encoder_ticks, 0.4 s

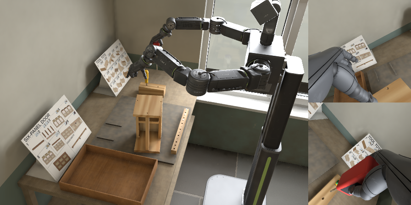R joints 89 39 -91 52 91 -53 1, 703 -321 1200, -4 2 -100, 98 22 -3, 36, tips 13 15 104, 17 62 105, 3 64 105, -11 54 102, -24 60 92. L joints 94 39 -86 78 67 -67 57, 672 189 1281, 3 -16 -99, -98 -20 0, 60, tips 13 10 103, 13 -88 104, 5 -37 63, -8 -34 55, -18 -33 50. Torso joints 937. Base. Camera 204 1525 2134, 21 -78 -58, -96 -28 2
3062,2492,1008,2639,3086,1444,2055,36,13,15,104,17,62,105,3,64,105,-11,54,102,-24,60,92,3113,2494,1074,2935,2816,1281,2695,60,13,10,103,13,-88,104,5,-37,63,-8,-34,55,-18,-33,50,937,0,0,2048

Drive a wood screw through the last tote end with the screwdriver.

3062,2507,1011,2651,3090,1445,2051,21,19,60,82,17,30,92,4,44,97,-10,58,102,-24,60,92,3117,2493,1073,2951,2809,1271,2712,61,12,10,104,13,-90,103,5,-37,63,-8,-34,55,-18,-33,50,937,27,74,2048
